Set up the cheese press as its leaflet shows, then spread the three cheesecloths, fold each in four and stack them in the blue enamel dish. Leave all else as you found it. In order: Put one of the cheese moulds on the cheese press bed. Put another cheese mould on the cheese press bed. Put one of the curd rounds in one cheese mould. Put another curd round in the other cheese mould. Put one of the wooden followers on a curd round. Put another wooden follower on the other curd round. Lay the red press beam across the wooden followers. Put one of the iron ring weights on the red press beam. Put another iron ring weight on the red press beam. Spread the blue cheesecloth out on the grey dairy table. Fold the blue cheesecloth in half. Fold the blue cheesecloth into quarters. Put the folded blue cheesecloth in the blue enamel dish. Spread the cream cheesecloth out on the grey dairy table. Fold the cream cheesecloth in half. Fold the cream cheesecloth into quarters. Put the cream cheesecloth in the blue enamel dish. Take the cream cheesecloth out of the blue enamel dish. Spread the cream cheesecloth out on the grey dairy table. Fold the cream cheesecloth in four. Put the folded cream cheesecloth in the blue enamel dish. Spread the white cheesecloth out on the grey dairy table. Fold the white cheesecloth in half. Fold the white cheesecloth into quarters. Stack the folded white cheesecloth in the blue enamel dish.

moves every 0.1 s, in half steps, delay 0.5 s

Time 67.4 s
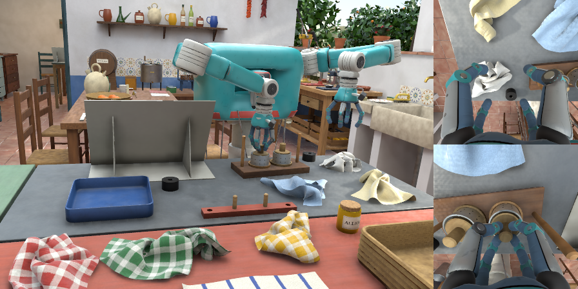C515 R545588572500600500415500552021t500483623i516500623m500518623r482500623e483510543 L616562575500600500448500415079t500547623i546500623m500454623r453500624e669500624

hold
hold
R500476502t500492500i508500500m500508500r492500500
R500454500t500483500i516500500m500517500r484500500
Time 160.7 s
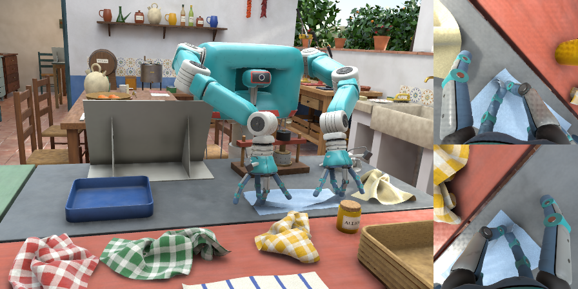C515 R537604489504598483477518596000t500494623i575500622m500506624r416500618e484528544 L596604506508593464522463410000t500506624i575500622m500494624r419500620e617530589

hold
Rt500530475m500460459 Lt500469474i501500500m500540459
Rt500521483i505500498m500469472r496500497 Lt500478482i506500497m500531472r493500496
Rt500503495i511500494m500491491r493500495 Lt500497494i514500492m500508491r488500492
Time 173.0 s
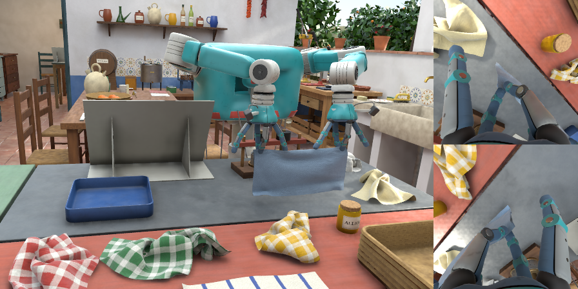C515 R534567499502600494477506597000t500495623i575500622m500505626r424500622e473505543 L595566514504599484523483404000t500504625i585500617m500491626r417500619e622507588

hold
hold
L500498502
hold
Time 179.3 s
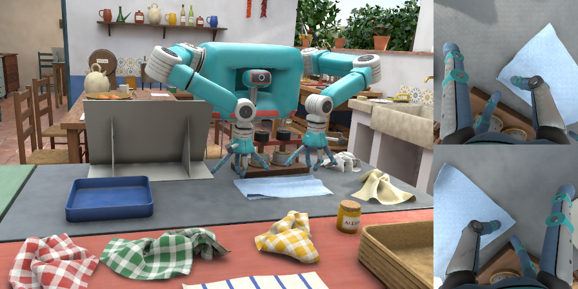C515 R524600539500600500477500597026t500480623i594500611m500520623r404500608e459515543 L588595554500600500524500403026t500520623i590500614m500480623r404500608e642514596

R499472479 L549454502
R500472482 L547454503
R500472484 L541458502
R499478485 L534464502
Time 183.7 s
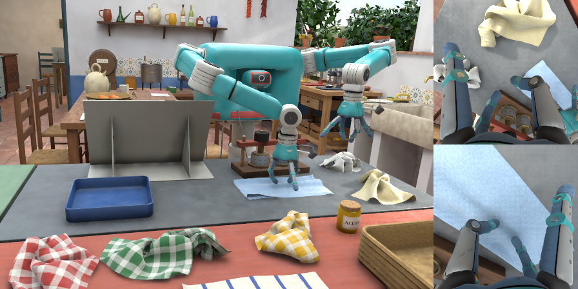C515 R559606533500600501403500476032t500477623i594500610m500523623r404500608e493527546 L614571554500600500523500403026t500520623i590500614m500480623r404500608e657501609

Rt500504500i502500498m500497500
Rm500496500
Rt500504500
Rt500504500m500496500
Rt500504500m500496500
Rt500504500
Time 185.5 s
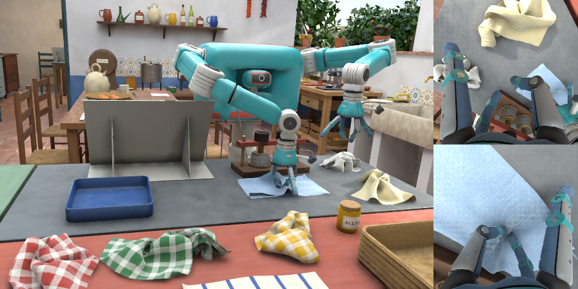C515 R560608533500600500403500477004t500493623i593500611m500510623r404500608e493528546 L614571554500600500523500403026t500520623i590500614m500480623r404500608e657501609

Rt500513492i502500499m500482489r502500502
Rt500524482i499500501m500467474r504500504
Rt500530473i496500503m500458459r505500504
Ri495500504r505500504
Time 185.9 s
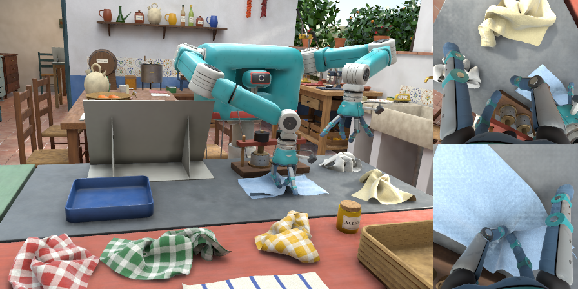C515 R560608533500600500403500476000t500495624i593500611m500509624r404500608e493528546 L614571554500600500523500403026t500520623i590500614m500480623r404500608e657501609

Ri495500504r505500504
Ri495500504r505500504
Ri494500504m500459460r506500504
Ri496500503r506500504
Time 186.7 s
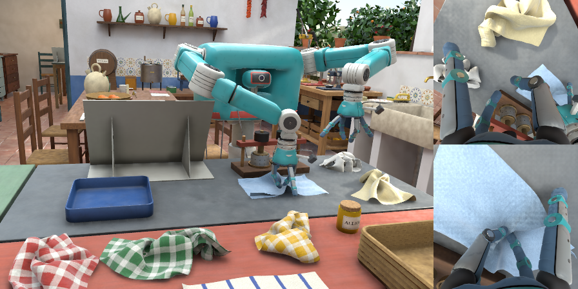C515 R560608533500600500403500476000t500496624i587500616m500509624r413500616e493528546 L614571554500600500523500403026t500520623i590500614m500480623r404500608e657501609

R502456500i498500501
R500458502i495500503r502500501
R500460500r503500501e497470497
R500464500
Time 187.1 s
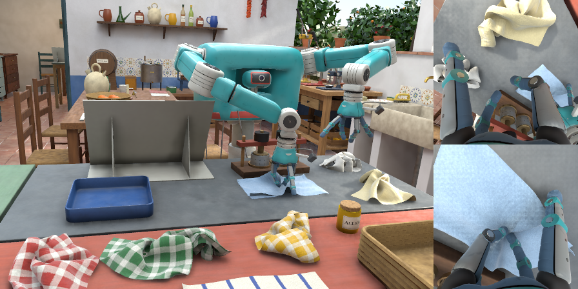C515 R559605532500600500403500476000t500496624i583500618m500509624r418500619e492526546 L614571554500600500523500403026t500520623i590500614m500480623r404500608e657501609

R500472500
R500480500r502500501
hold
R500494502
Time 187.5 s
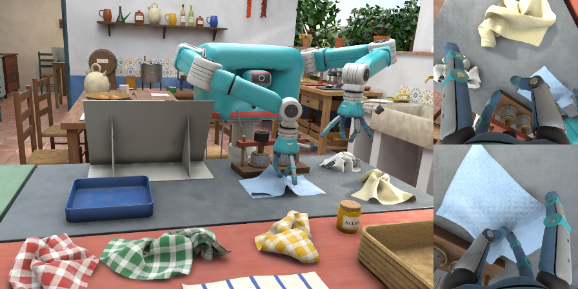C515 R559597532500600500403500477000t500496624i580500620m500509624r421500621e491520545 L614571554500600500523500403026t500520623i590500614m500480623r404500608e657501609

hold
hold
hold
R500486502
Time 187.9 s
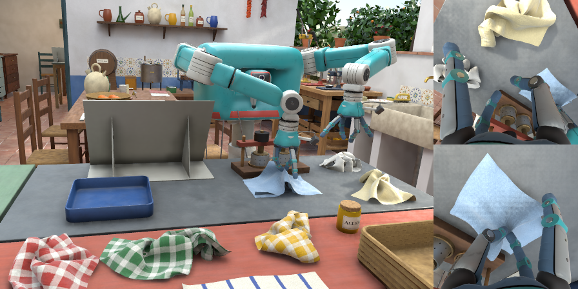C515 R559593532500600500403500476000t500496624i578500621m500509624r424500622e491518545 L614571554500600500523500403026t500520623i590500614m500480623r404500608e657501609

R498472501
R498458500
R500450500
R500446500
R500444502
R498444501
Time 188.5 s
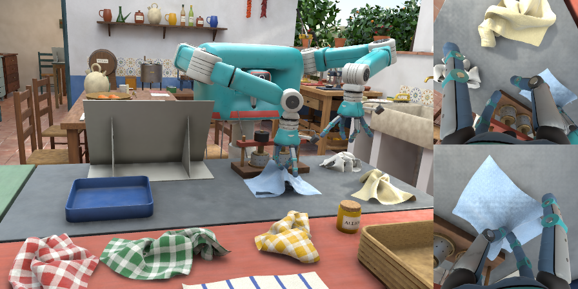C515 R559590532500600500403500477000t500496624i578500621m500509624r425500622e491516544 L614571554500600500523500403026t500520623i590500614m500480623r404500608e657501609

R498444500
R495446497
R487450495
R475456492
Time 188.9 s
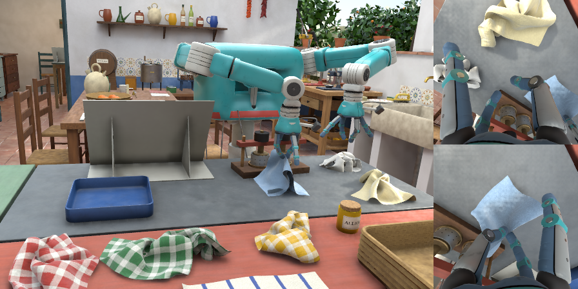C515 R559579532500600500403500476000t500496624i578500621m500509624r425500622e489510544 L614571554500600500523500403026t500520623i590500614m500480623r404500608e657501609

R466464488
R459474484
R455482483
R453486482
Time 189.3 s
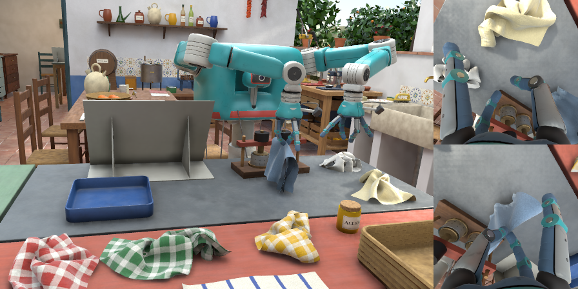C515 R558568531500600500403500476000t500496624i578500621m500509624r425500622e487504544 L614571554500600500523500403026t500520623i590500614m500480623r404500608e657501609

R451488482
R451488480
R453486480
R453486482
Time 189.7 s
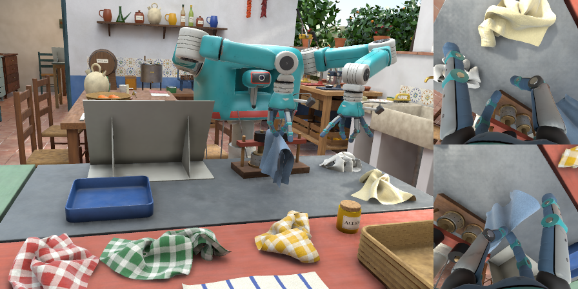C515 R550563527501600500403501476000t500496624i578500621m500509624r425500622e479501544 L614571554500600500523500403026t500520623i590500614m500480623r404500608e657501609

R453486482500502502500
R457486483
R463488485500500500500
R472490489
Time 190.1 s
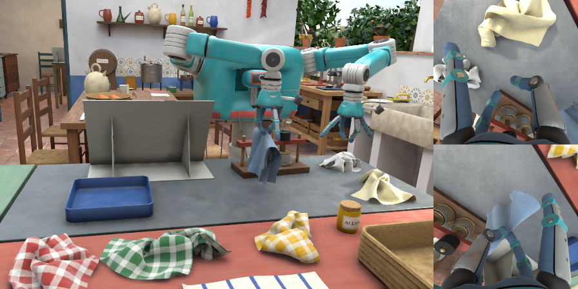C515 R539560523501600500403501476000t500496624i578500621m500509624r425500622e470500544 L614571554500600500523500403026t500520623i590500614m500480623r404500608e657501609

R479492493
R488494497
hold
hold
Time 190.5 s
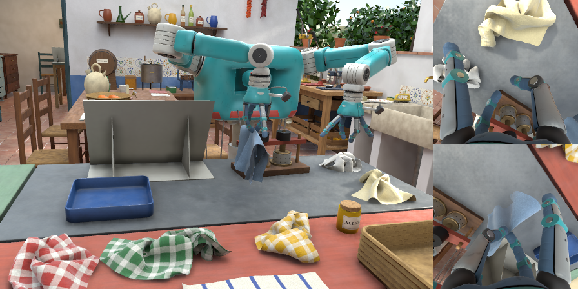C515 R530558519500600500403500477000t500496624i578500621m500509624r425500622e462499544 L614571554500600500523500403026t500520623i590500614m500480623r404500608e657501609

R500498502
hold
hold
hold
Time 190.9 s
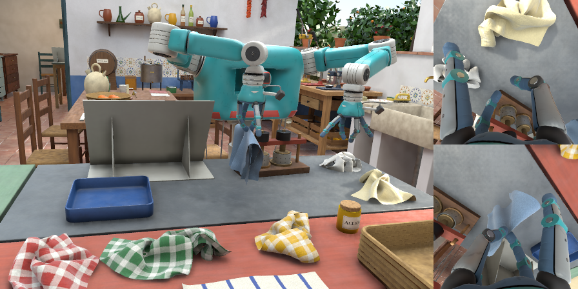C515 R527557518500600500403500477000t500496624i578500621m500509624r425500622e460498545 L614571554500600500523500403026t500520623i590500614m500480623r404500608e657501609

hold
R496508501
R490520498
R485534494
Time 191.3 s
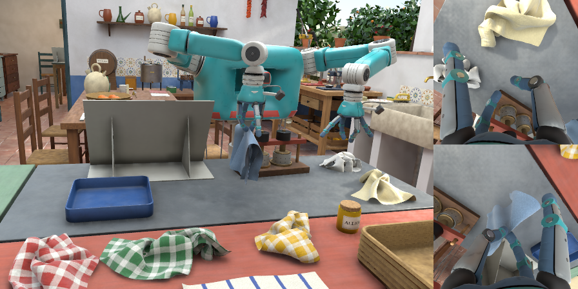C515 R527558518500600500403500477000t500496624i578500621m500509624r425500622e460499545 L614571554500600500523500403026t500520623i590500614m500480623r404500608e657501609

R482542491
R477544492
R475542492
R471540493
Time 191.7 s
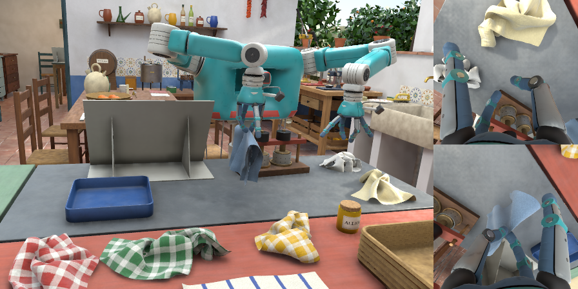C515 R526560517500600500403500477000t500496624i578500621m500509624r425500622e459500545 L614571554500600500523500403026t500520623i590500614m500480623r404500608e657501609

R467538494
R465534493
R463534493e481510503
R461534492
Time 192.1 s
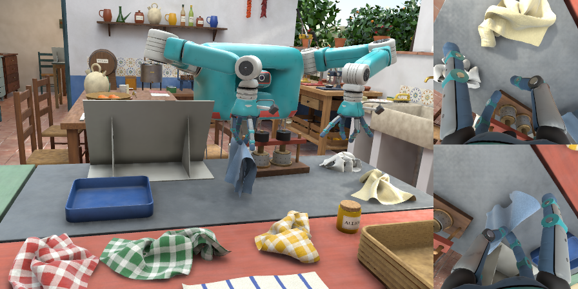C515 R522570515500600500403500477000t500496624i578500621m500509624r425500622e457505544 L614571554500600500523500403026t500520623i590500614m500480623r404500608e657501609

R462534495
R463534493
R463534493
R463534493
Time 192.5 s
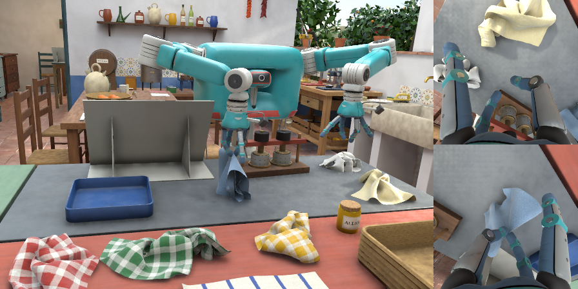C515 R515578513500600500403500477000t500496624i578500621m500509624r425500622e452508545 L614571554500600500523500403026t500520623i590500614m500480623r404500608e657501609

R463532493
R463534493
R463534493
R463534493
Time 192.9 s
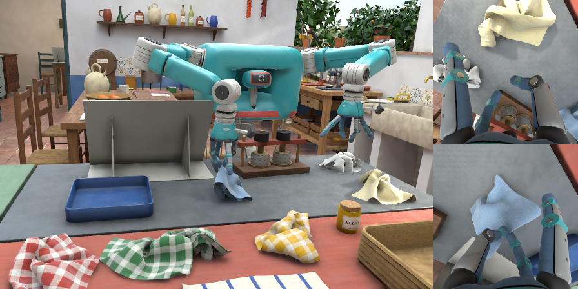C515 R507586511500600500403500477000t500496624i578500621m500509624r425500622e447511546 L614571554500600500523500403026t500520623i590500614m500480623r404500608e657501609

R461534492
R459530492
R458528494
R457522491
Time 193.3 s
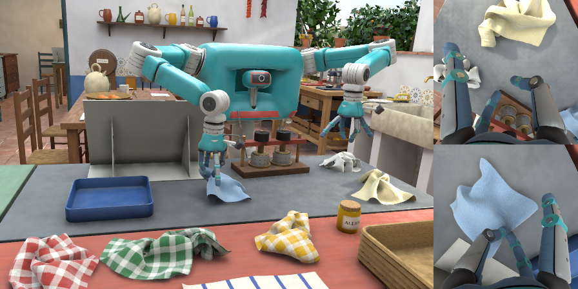C515 R499594509500600500403500477000t500496624i578500621m500509624r425500622e443515548 L614571554500600500523500403026t500520623i590500614m500480623r404500608e657501609

R453518490
R451510490
R449506490
R453504490
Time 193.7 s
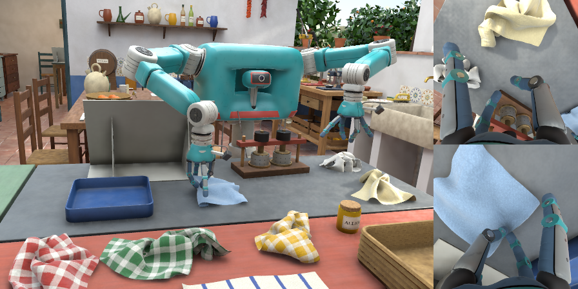C515 R490602507500600500403500477000t500496624i578500621m500509624r425500622e439518549 L614571554500600500523500403026t500520623i590500614m500480623r404500608e657501609

R457504491
R467502494
R478500497
R488498499
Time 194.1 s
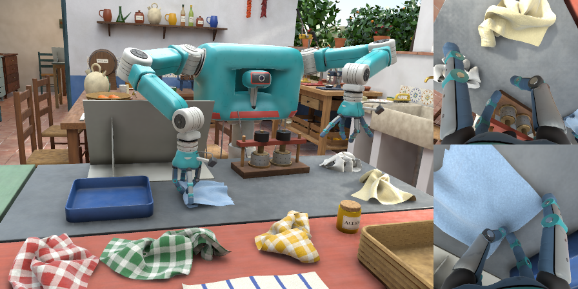C515 R480605505500600500403500477000t500496624i578500621m500509624r425500622e434520552 L614571554500600500523500403026t500520623i590500614m500480623r404500608e657501609

hold
hold
hold
R501486502
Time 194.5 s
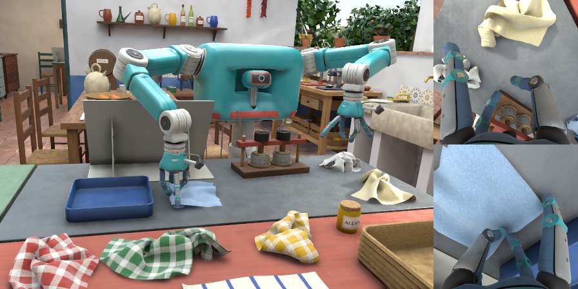C515 R472606503500600500403500477000t500496624i578500621m500509624r425500622e431520553 L614571554500600500523500403026t500520623i590500614m500480623r404500608e657501609

R503472503
R508456502
R510446502
R510442502
R510442502e498468501 Le500500500
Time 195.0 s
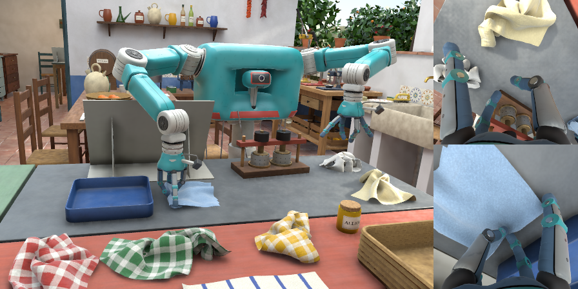C515 R472606503500600500403500477000t500496624i578500621m500509624r425500622e431519554 L614571554500600500523500403026t500520623i590500614m500480623r404500608e657501609

R506442501
R504442501
R501444502
R500444502
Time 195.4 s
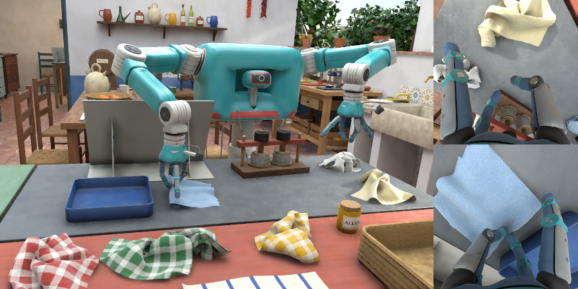C515 R473597503500600500403500477000t500496624i578500621m500509624r425500622e430514554 L614571554500600500523500403026t500520623i590500614m500480623r404500608e657501609

R496442499
R494442499
R494446501
R494454501
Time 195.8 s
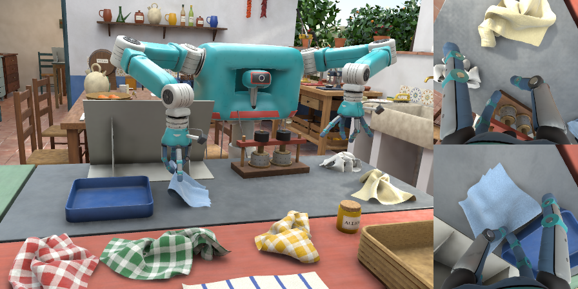C515 R475585503500600500403500477000t500496624i578500621m500509624r425500622e429508555 L614571554500600500523500403026t500520623i590500614m500480623r404500608e657501609

R494464501
R496472501
hold
hold
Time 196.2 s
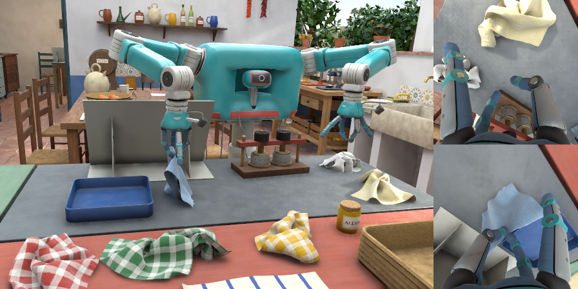C515 R474573503500600500403500477000t500496624i578500621m500509624r425500622e427504557 L614571554500600500523500403026t500520623i590500614m500480623r404500608e657501609

R500498500
hold
hold
hold
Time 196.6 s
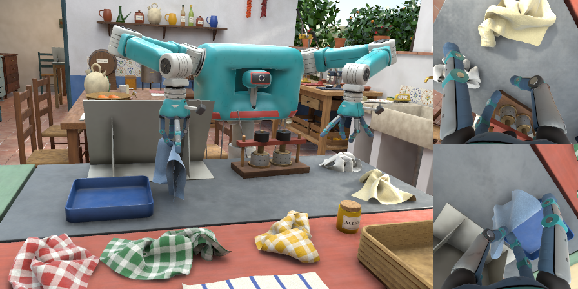C515 R473566503500600500403500477000t500496624i578500621m500509624r425500622e427502558 L614571554500600500523500403026t500520623i590500614m500480623r404500608e657501609

hold
hold
hold
hold
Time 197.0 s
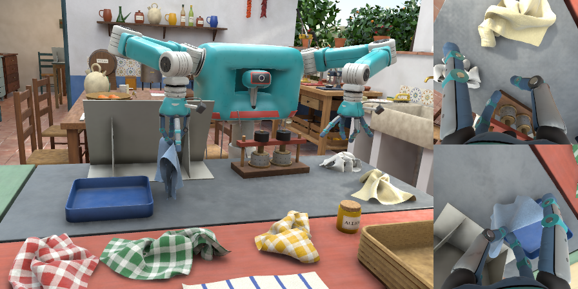C515 R473566503500600500403500477000t500496624i578500621m500509624r425500622e427502558 L614571554500600500523500403026t500520623i590500614m500480623r404500608e657501609

hold
hold
hold
hold
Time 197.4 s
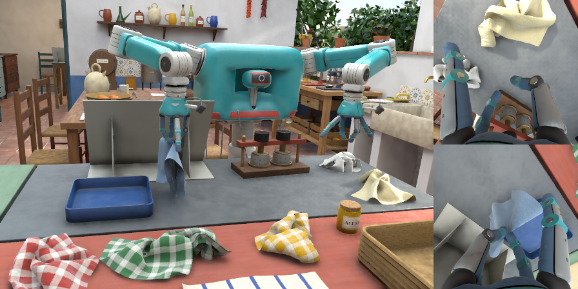C515 R473566503500600500403500477000t500496624i578500621m500509624r425500622e427502558 L614571554500600500523500403026t500520623i590500614m500480623r404500608e657501609

hold
hold
hold
hold
